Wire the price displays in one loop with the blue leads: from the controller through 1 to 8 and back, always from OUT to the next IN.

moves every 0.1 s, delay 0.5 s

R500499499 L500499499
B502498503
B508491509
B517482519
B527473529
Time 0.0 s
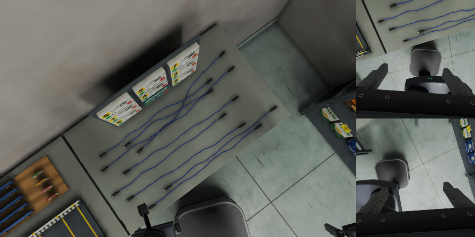C583 R625721199500600500597500525110e611674123 L481727194500600500597500525110e473677117

B534466537
B539461542
R500500499 B544456548
B547454551
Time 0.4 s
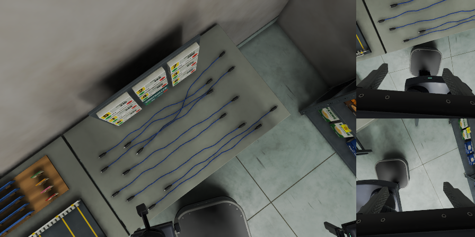C583 R624721202500600500596500527110e612674125 L481727194500600500596500527110e474677117

B547454551
B546455550
B544457547
B540460543
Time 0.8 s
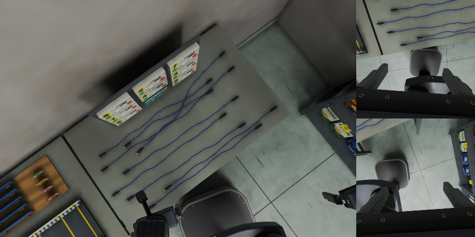C583 R624721228500600500593500537110e619674147 L482727205500600500593500537110e482677126

L500500498 B533466536
B525474528
B516484518
B508492509
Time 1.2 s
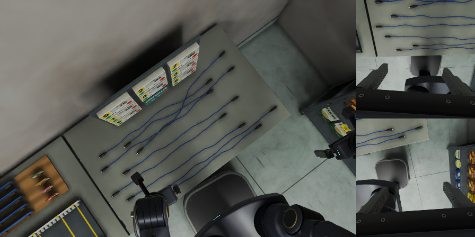C583 R618721262500600500586500551110e625674181 L482727218500600500586500551110e493677140

hold
hold
hold
hold
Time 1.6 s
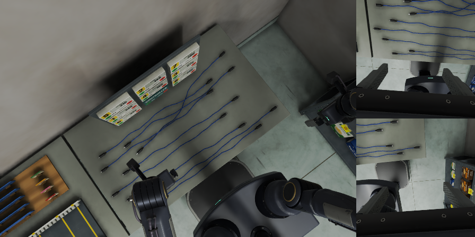C583 R612722285500600499581500559110e627674206 L481727227500600500581500559110e500677151

L500501503502500502500
L499503506505500504500
L498506510509500507500
L497508515513500509500
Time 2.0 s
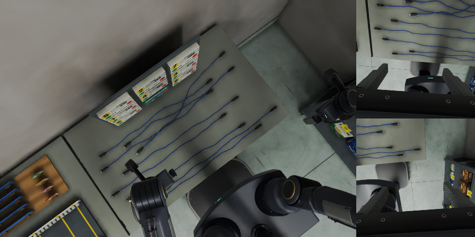C583 R611721285500600500580500559110e627674210 L480727227500600500580500560110e501677152

L497509518515500510500
L497510520516500511500
L496510520516500512500
L496511521516500512500
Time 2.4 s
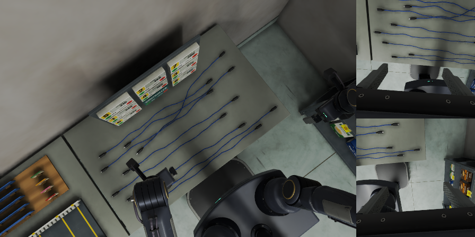C583 R611721286500600500580500559110e627674210 L480728229496600505580500560110e501677152

L496511521517500512500
L496511520516500512500
L496510519516500511500
L497508517514500510500
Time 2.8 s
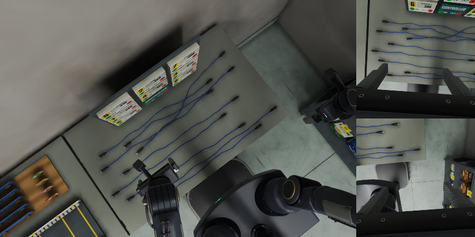C583 R611721286500600500580500559110e627674210 L478732238481595525580500560110e503677146

L498506513511500508500
L499505509507500505500
L500502503504500502500
L500500500
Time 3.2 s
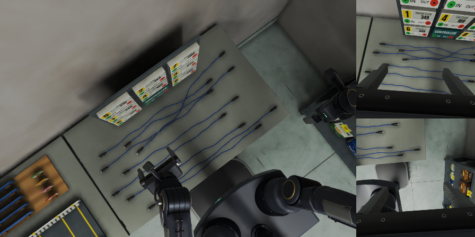C583 R611721286500600500580500559110e627674210 L476737247466582546580500560110e503677143

hold
hold
hold
hold
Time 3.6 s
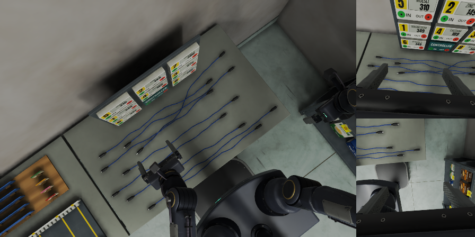C583 R611721286500600500580500559110e627674210 L475740252458571556580500560110e503677144

L500499498
hold
L501499498
hold
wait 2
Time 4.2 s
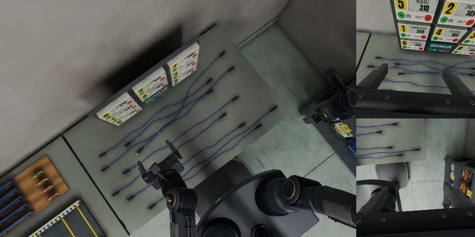C583 R611721286500600500580500559110e627674210 L475740252458571557580499560110e503677143

hold
R500501501501501500500
R498504505502502499500
R496507509504503498500e507501505
R493510513506504498500e511502507
R489512517508505498500e511503509
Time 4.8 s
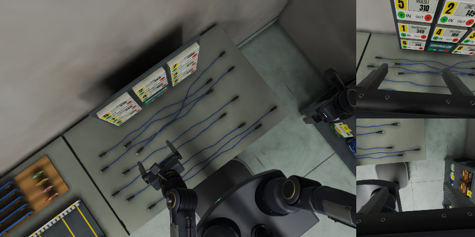C583 R611721286500600500580500559110e627674210 L475740252458571557580499560110e504677143

R485514520509505498500e510503512
R479515523511505498500e510503515
R472516524513505499500e510503516
R465515523515504501500e508503517
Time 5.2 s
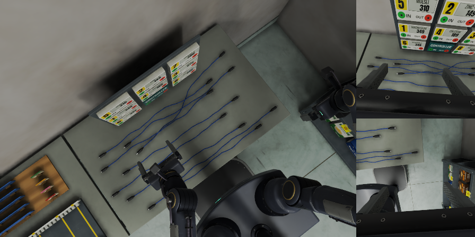C583 R610723289502600504582496557110e628674211 L475740252458571557580499560110e504677143

R457513521516502503500e506503518
R450512518517501506500e503502519
R443510513516499508500e500502519
R438508506516497510500e496502519
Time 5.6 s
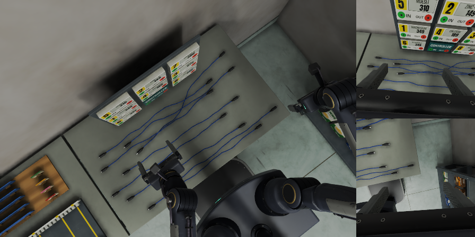C583 R602730298506598517586486549110e632676216 L475740252458571557580499560110e504677143

R436506499514495511500
R435504491512493513500
R436504485510492514500
R441503479508491513500
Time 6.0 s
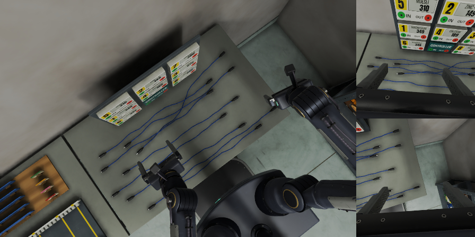C583 R583736307501592539588480542110e635677224 L475740252458571557580499560110e504677143

R449502476506491512500
R456501475504491511500e490498504
R466501477502493508500e491498501
R473500480502494506500
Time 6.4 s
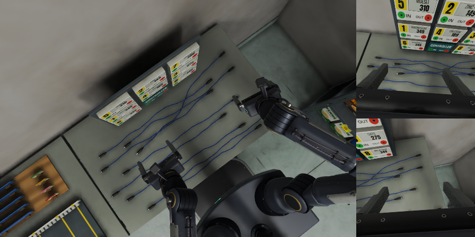C583 R556739306483582555588487546110e632677232 L475740252458571557580499560110e504677143

R484501487501496504500
R493500493
hold
hold
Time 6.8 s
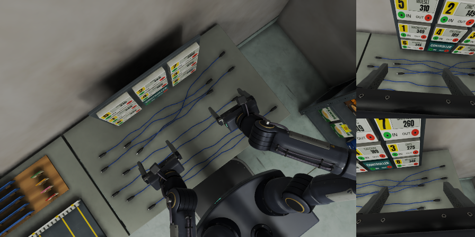C583 R535740297464573558583496556110e628677236 L475740252458571557580499560110e504677143

hold
hold
hold
R502498498
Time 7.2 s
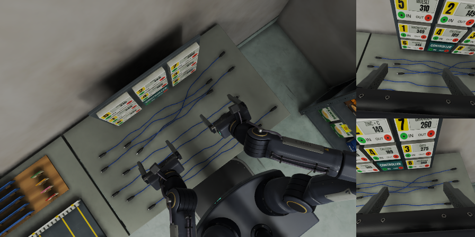C583 R529740292458571557580500559110e626677237 L475740252458571557580499560110e504677143

hold
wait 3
R501502499 L501502499
R501508499e500508500 L501508499e500508500
R501516499e501517499 L500516499e500517500
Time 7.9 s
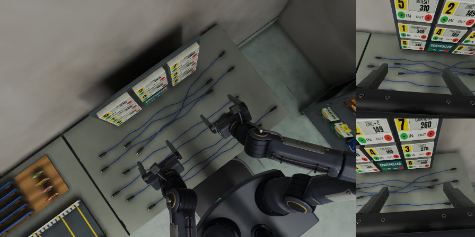C583 R529740292458571557580500559110e626677237 L475740252458571557580499560110e504677143

R501522499e500522500 L500522499e500522500
R500524499e500521501 L501524499e500521501
R500524499e499521501 L501524499e500521501
R501523499e500522500 L501523499e500522501
R501521499e501522499 L501521499e500522500
